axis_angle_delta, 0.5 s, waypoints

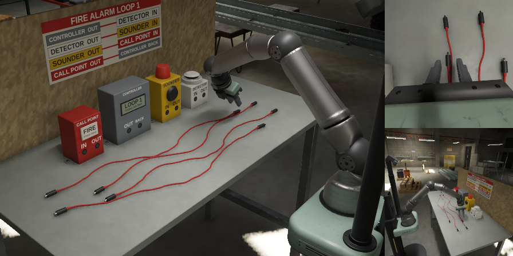R 623 -201 61, -4 -57 -82, -100 7 1, 32. Camera -378 1215 857, 58 -67 -47, -76 -66 0

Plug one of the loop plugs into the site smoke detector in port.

position: 0.3 -0.8 -1.7; rotation: 0.12 -0.17 -0.98 1.8; gripper: 2.1
